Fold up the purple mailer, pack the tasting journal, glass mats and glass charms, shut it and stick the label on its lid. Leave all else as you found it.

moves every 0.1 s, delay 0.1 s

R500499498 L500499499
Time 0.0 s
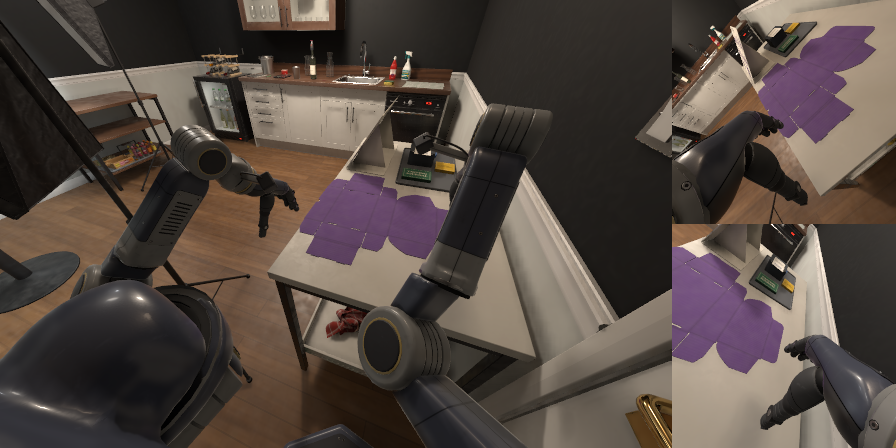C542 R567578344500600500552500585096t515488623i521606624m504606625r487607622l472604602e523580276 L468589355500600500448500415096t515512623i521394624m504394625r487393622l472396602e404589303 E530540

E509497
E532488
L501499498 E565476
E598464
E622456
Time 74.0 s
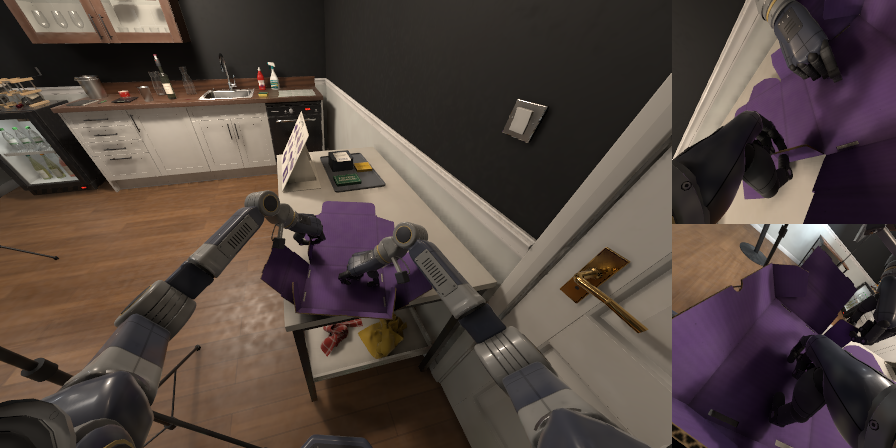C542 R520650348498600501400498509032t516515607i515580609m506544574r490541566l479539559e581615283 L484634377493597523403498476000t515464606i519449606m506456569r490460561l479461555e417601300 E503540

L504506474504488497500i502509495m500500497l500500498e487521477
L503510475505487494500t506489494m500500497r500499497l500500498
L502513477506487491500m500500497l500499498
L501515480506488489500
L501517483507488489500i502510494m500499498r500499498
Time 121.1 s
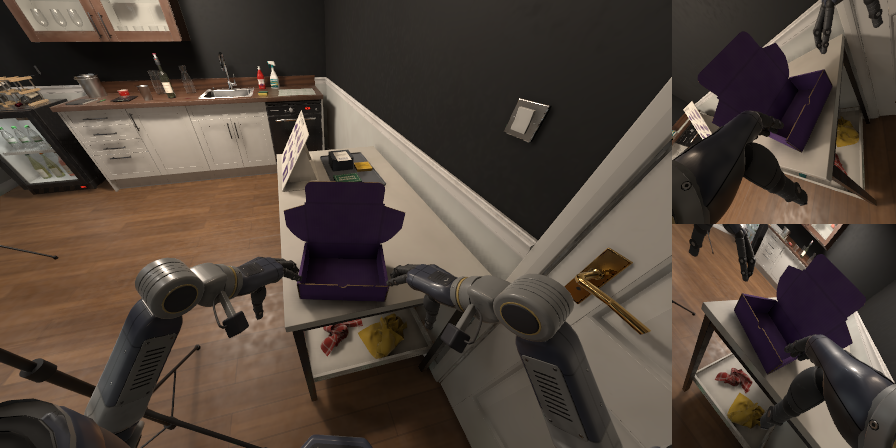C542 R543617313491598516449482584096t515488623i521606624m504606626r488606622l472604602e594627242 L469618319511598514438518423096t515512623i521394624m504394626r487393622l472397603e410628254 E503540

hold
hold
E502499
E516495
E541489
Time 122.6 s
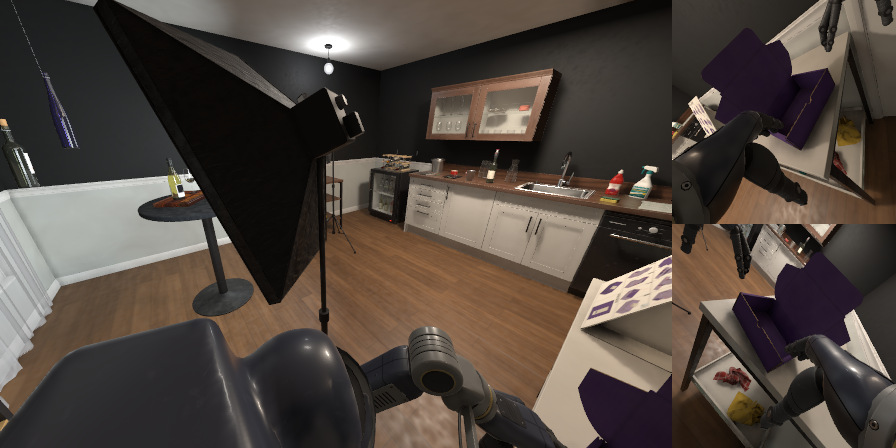C521 R596626204513598512569482570096t515488623i521606624m504606626r488606622l472604602e539637138 L583627278516598493410518541096t515512623i521394624m504394626r487393622l472397603e505637319 E579519

hold
hold
hold
hold
hold
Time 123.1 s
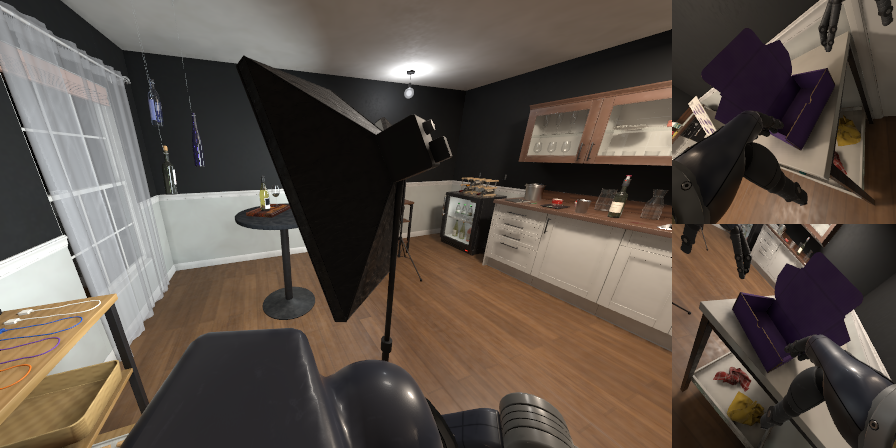C519 R592627192515598511577482561096t515488623i521606624m504606626r488606622l472604602e528637133 L589628267515598491416518552096t515512623i521394624m504394626r487393622l472397603e517638317 E586517

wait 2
B497500502
B488502508
B475504517
B462506526
B451508533
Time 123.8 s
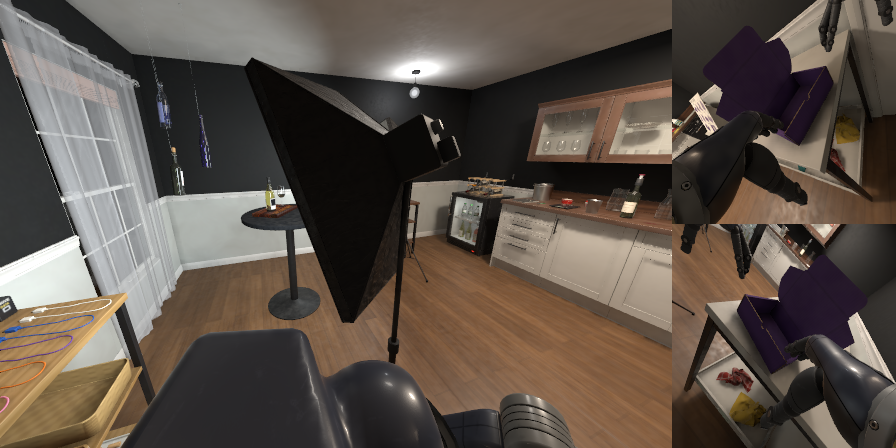C519 R591627192514598511577482561096t515488623i521606624m504606626r488606622l472604602e524638135 L588628267514599491416517552096t515512623i521394624m504394626r487393622l472397603e511638318 E586517

R497498501500500500500 B443509537
B440509539
B442508539
B447508536
R501501498 B455507531
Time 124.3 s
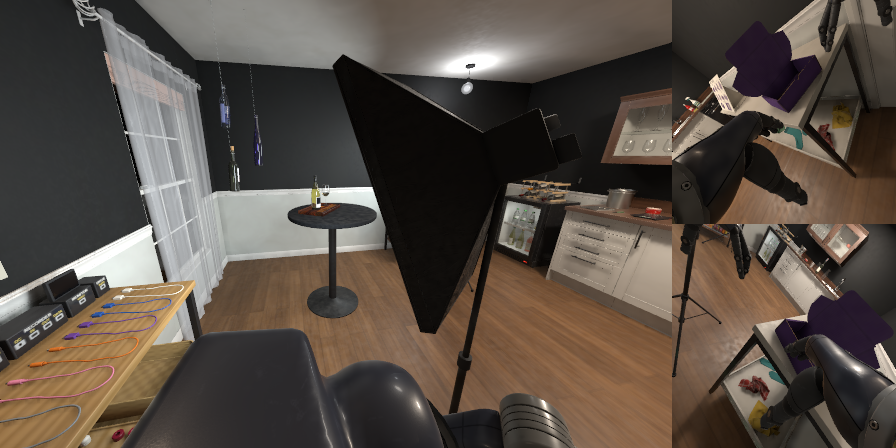C519 R593627192514598511577482561096t515488623i521606624m504606626r488606622l472604602e527637134 L589628267515598491416518552096t515512623i521394624m504394626r487393622l472397603e514638318 E586517

B465505524
B478503515
hold
hold
hold
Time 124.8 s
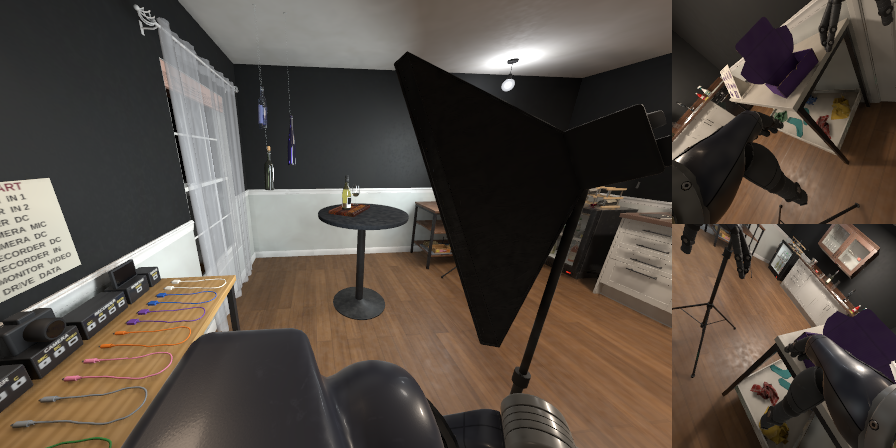C519 R593626192515598511577482561096t515488623i521606624m504606626r488606622l472604602e530637133 L590627267515598491417518552096t515512623i521394624m504394626r487393622l472397603e519638317 E586517

hold
hold
hold
hold
hold
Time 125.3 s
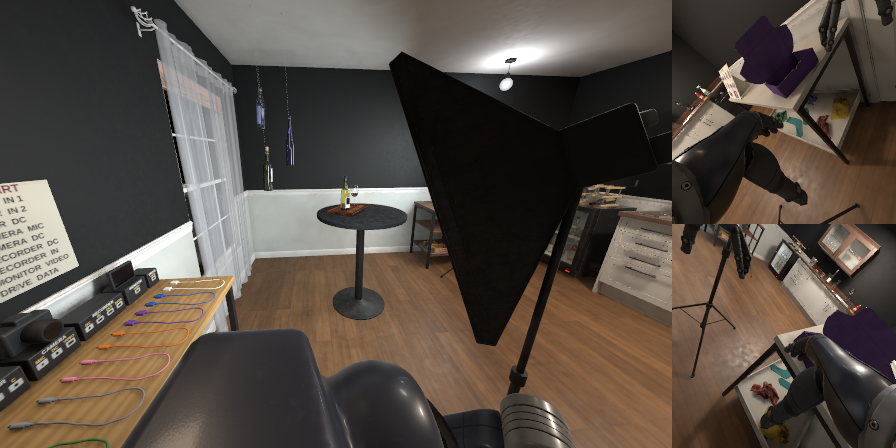C519 R592627192514598511577482561096t515488623i521606624m504606626r488606622l472604602e528637133 L589628267515598491416518552096t515512623i521394624m504394626r487393622l472397603e518638317 E586517

hold
hold
R503516498501506497500 L503515502499494497500
R508530497503511495500 L506530503498489495500
R507527498503510495500 L505527502498490495500
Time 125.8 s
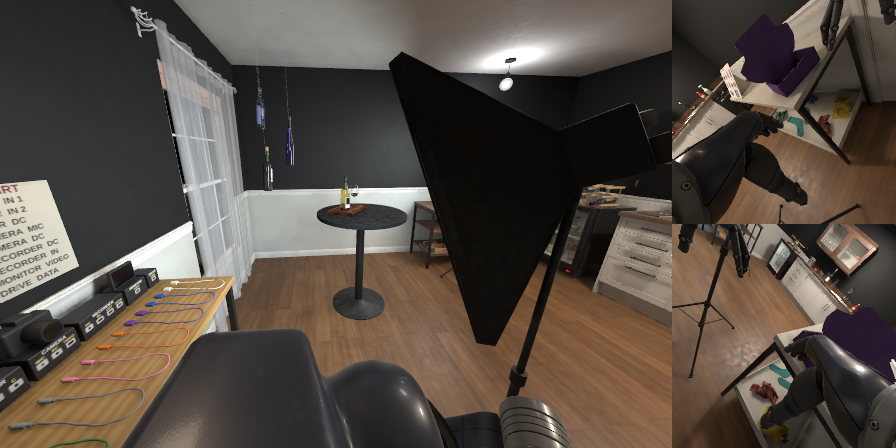C519 R593632192517598511580480556096t515488623i521606624m504606626r488606622l472604602e517644144 L590633268518598490414520547096t515512623i521394624m504394626r487393622l472397603e508644305 E586517

R505519499501507496500e470512538 L504518501499493496500e476512457
R506516499501506497500e478503515 L505515502500494497500e480503482
R506515499501506497500e481494486 L506514502500494497500e479493517
R507520499502508496500e482482455 L506519501499492496500e475480548
R508529499503511495500e483472440 L507528502498490495500e474471558
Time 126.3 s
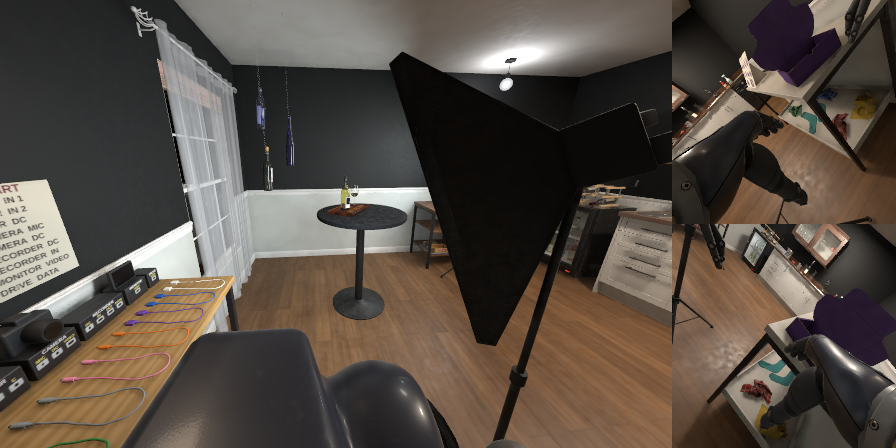C519 R599644191526596511586472542096t515488623i521606624m504606626r488606622l472604602e504644145 L595644269527596492410528532096t515512623i521394624m504394626r487393622l472397603e496644304 E586517

R509535498504512495500e488472450 L508534503497488494500e480472547
R510537498504513494500e494480468 L509536503497487493500e489480531
R508529499503510495500e498490484 L507528501498490494500e495489516
R503513500501504497500e499496494 L502513500e499496506
L500502500e500499501
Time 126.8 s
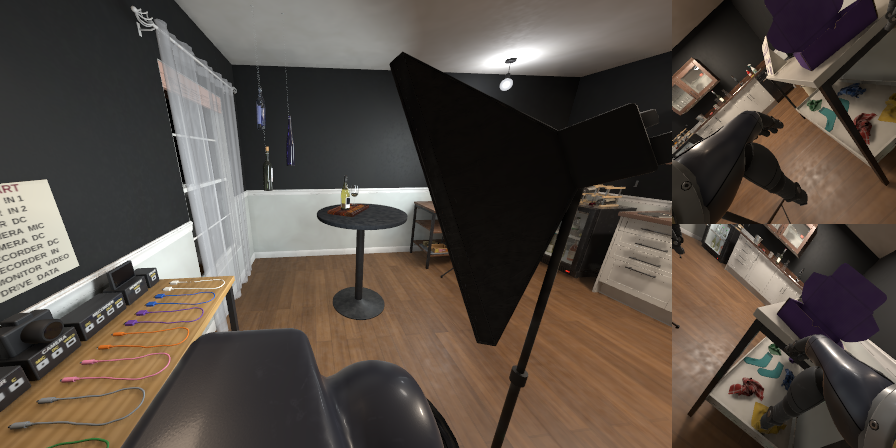C519 R604659190536593510590463524096t515488623i521606624m504606626r488606622l472604602e501635130 L599659270537593494408537515096t515512623i521394624m504394626r487393622l472397603e491635319 E586517

hold
hold
hold
hold
B500503500
B500508500
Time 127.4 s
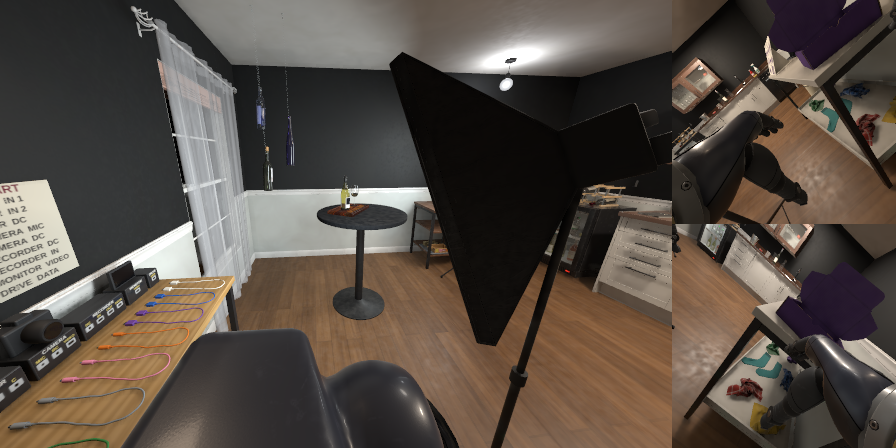C519 R604659190536593509589463524096t515488623i521606624m504606626r488606622l472604602e501635131 L599659270537593494408537515096t515512623i521394624m504394626r487393622l472397603e491635319 E586517

B500514500
B500519501
B499525501
B499530501
B499535501
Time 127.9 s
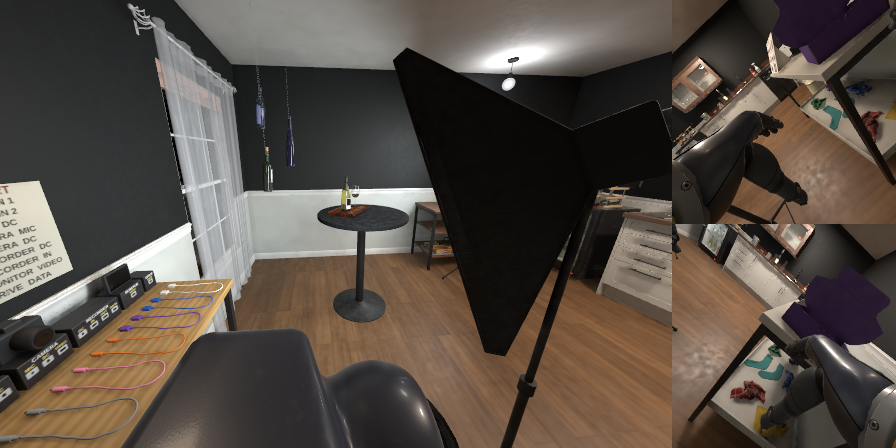C519 R604659190536593510589463524096t515488623i521606624m504606626r488606622l472604602e501635131 L599659270537593494408537515096t515512623i521394624m504394626r487393622l472397603e491635319 E586517

B500540502
L499500501 B500545502
B499549501
B499553501
B499557502
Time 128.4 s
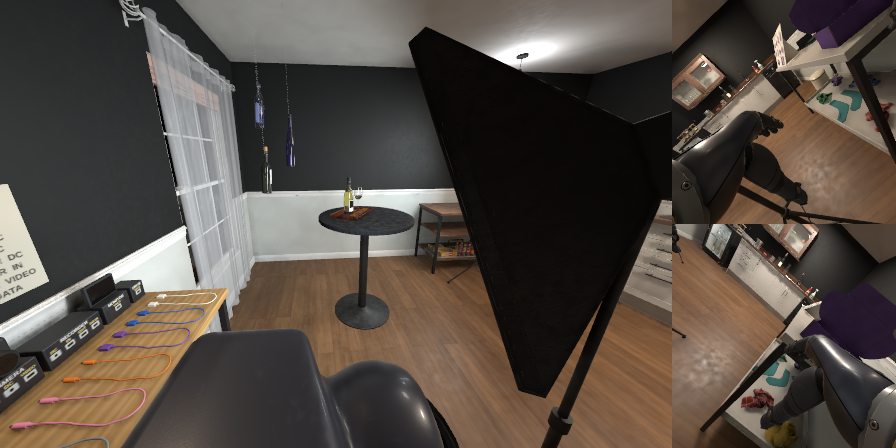C519 R604659190536593510590463524096t515488623i521606624m504606626r488606622l472604602e501635134 L599659270537593494408537515096t515512623i521394624m504394626r487393622l472397603e490635322 E586517

B499561502
B499564502
B499566502
B498568502
B498570502
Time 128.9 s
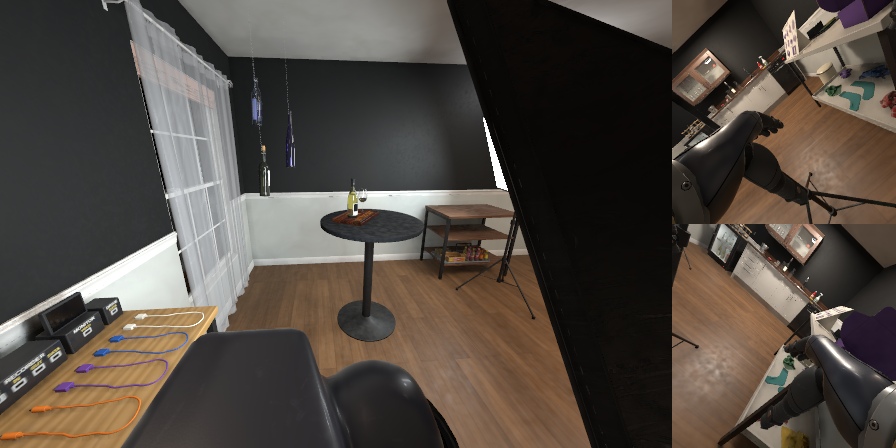C519 R604659190536593510589463524096t515488623i521606624m504606626r488606622l472604602e501635134 L599659270537593494408537515096t515512623i521394624m504394626r487393622l472397603e490635322 E586517

B499572503
B499573503
B499573502
B499573502
B498573503
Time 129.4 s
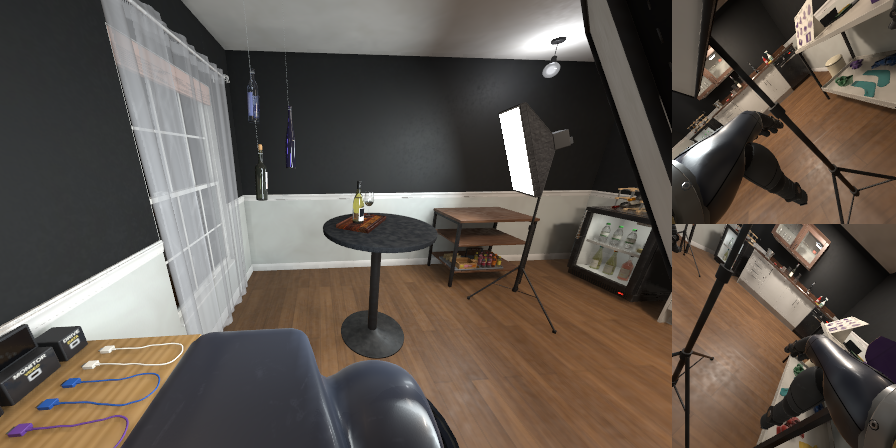C519 R604659190536593509589463524096t515488623i521606624m504606626r488606622l472604602e501635134 L599659270537593494408537515096t515512623i521394624m504394626r487393622l472397603e491635322 E586517

B498573503
B499572502
B499570502
B499568502
B499565502
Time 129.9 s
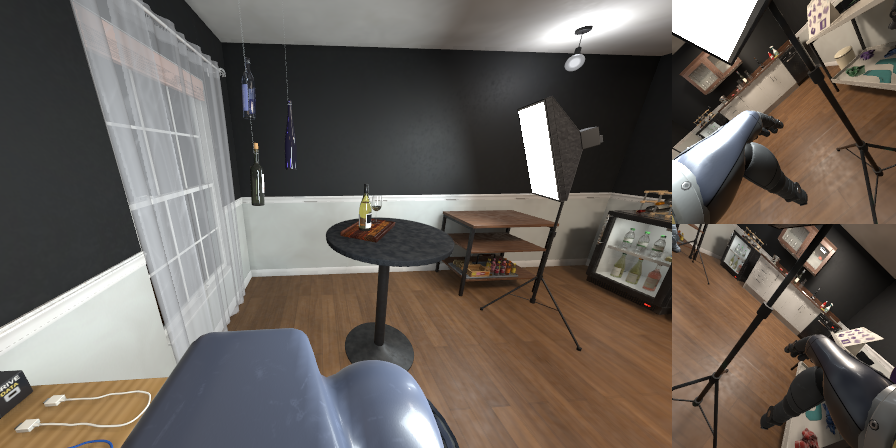C519 R604659190536593509589463524096t515488623i521606624m504606626r488606622l472604602e501635130 L599659270537593494408537515096t515512623i521394624m504394626r487393622l472397603e491635318 E586517

B499562502
B499559502
B499556502
B499552502
B499548501
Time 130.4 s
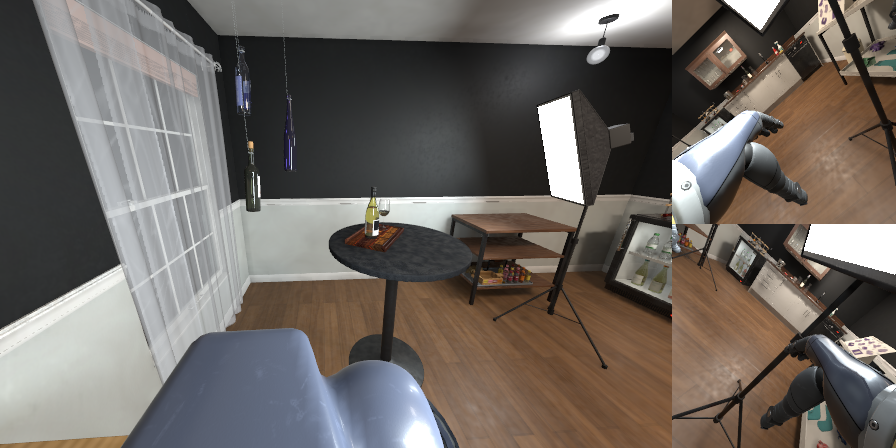C519 R604659190536593509589463524096t515488623i521606624m504606626r488606622l472604602e501635133 L599659270537593494408537515096t515512623i521394624m504394626r487393622l472397603e491635321 E586517

B499543501
B499538501
B499533501
B500528501
B500523501
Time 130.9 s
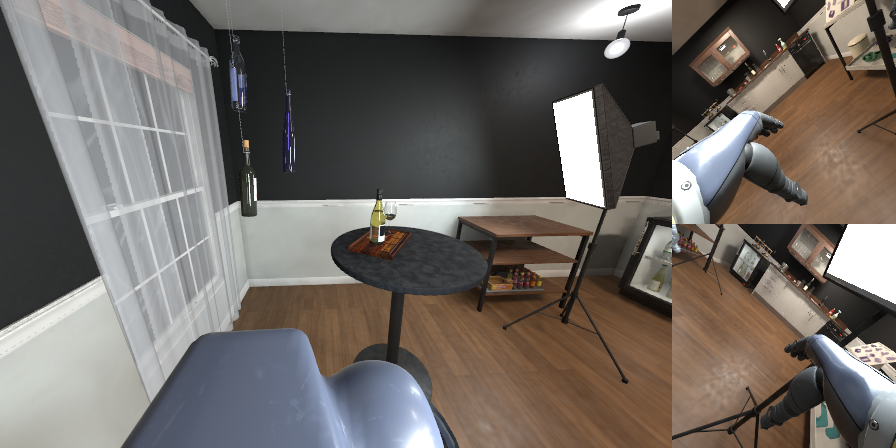C519 R604659190536593509589463524096t515488623i521606624m504606626r488606622l472604602e501635131 L599659270537593494408537514096t515512623i521394624m504394626r487393622l472397603e491635319 E586517

B500518501
B500512501
B500506500
B500503498
B500504494
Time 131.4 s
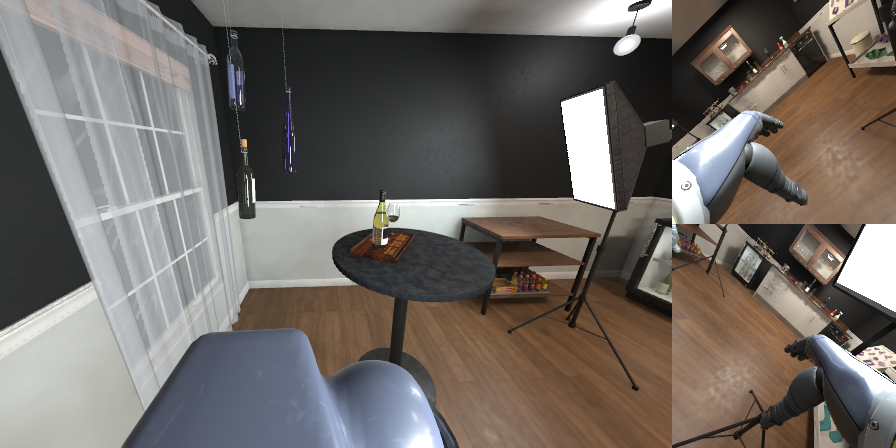C519 R604659190536593509589463524096t515488623i521606624m504606626r488606622l472604602e501635130 L599659270537593494408537515096t515512623i521394624m504394626r487393622l472397603e491635318 E586517

B500508487
B500514480
B500519473
B500523467
B501527461
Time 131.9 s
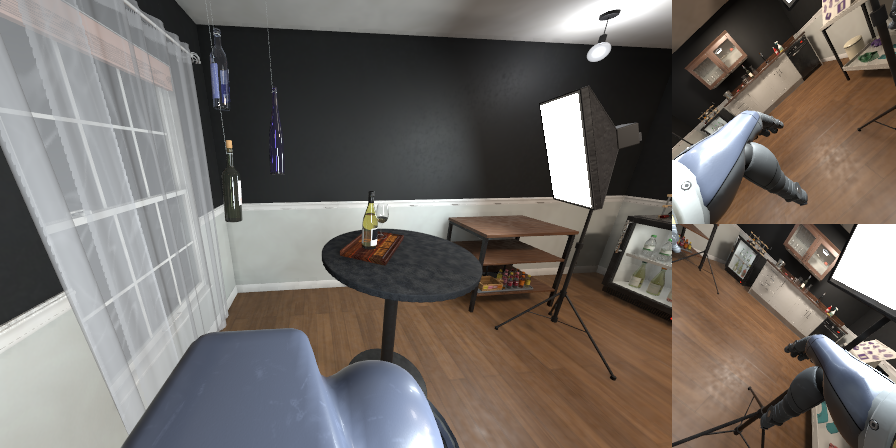C519 R604659190536593510589463524096t515488623i521606624m504606626r488606622l472604602e500635132 L599659270537593494408537515096t515512623i521394624m504394626r487393622l472397603e492635320 E586517

B502531454
B502534448
B502538443
B502542439
B502545434
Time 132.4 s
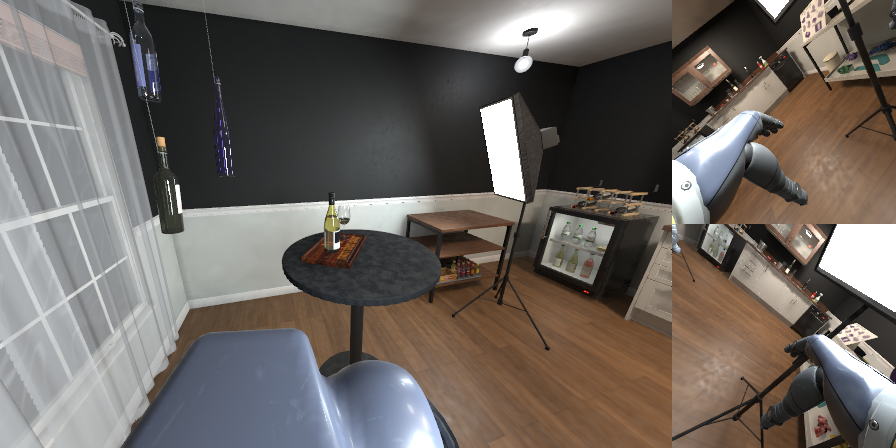C519 R604659190536593510589462524096t515488623i521606624m504606626r488606622l472604602e501635131 L599659270537593494408537515096t515512623i521394624m504394626r487393622l472397603e491635319 E586517

B503547430
B504549427
B504552424
B504554420
B504555418
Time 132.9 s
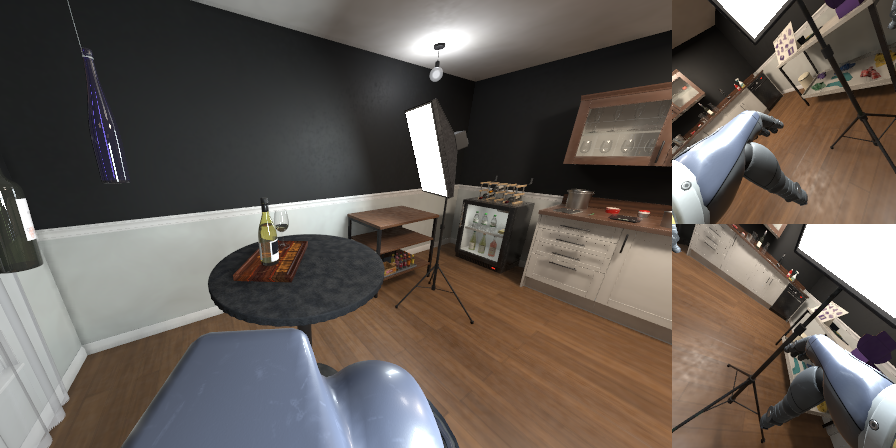C519 R604659190536593510589462524096t515488623i521606624m504606626r488606622l472604602e498635133 L599659270537593494408537515096t515512623i521394624m504394626r487393622l472397603e494635322 E586517

B504556417
B504556417
B505556416
B505556416
B504556417
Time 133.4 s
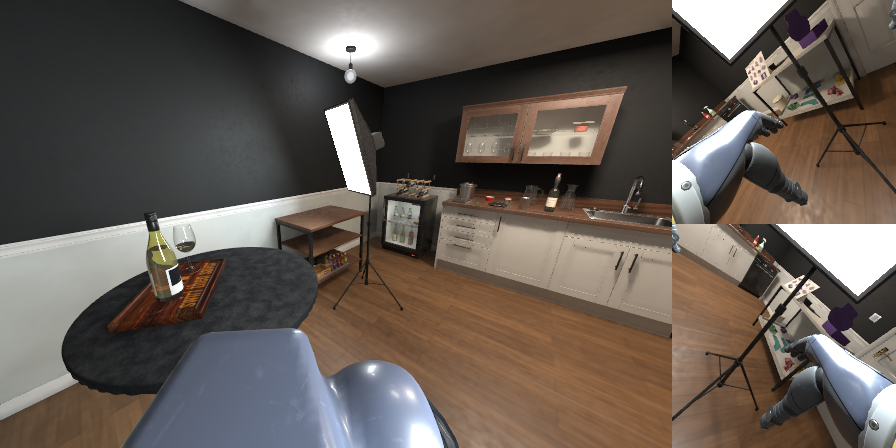C519 R604659190536593510589462524096t515488623i521606624m504606626r488606622l472604602e501635130 L599659270537593494408537515096t515512623i521394624m504394626r487393622l472397603e491635318 E586517

B504555419
B504554421
B503552424
B503550427
B503547430
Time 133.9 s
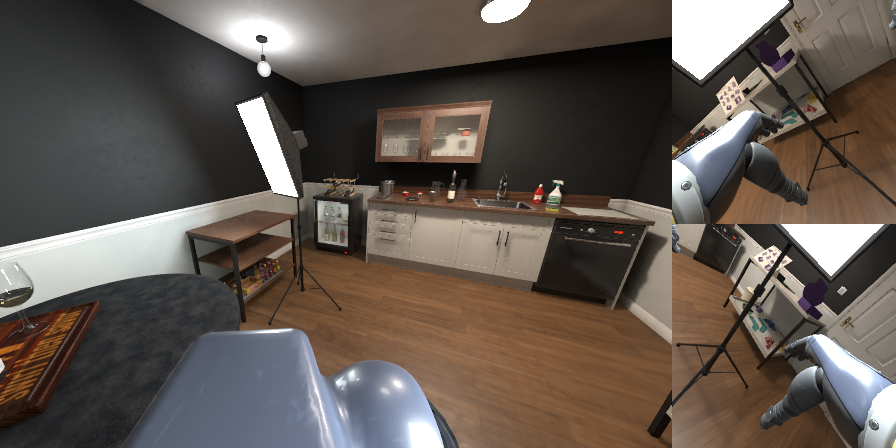C519 R604659190536593509589462524096t515488623i521606624m504606626r488606622l472604602e501635130 L599659270537593494408537515096t515512623i521394624m504394626r487393622l472397603e491635318 E586517

B503544434
B503541438
B502538443
B501535449
B501531455
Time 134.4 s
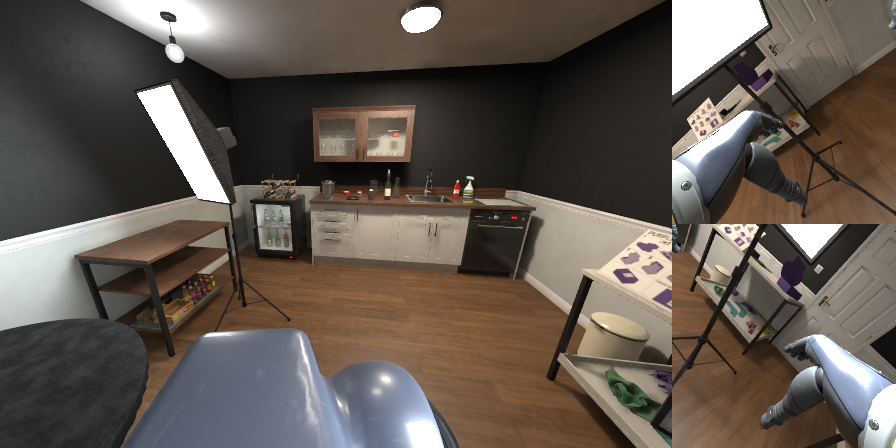C519 R604659190536593509589463524096t515488623i521606624m504606626r488606622l472604602e499635132 L599659270537593494408537515096t515512623i521394624m504394626r487393622l472397603e492635320 E586517

B501527461
B501522467
B501518473
B500514480
B500509487
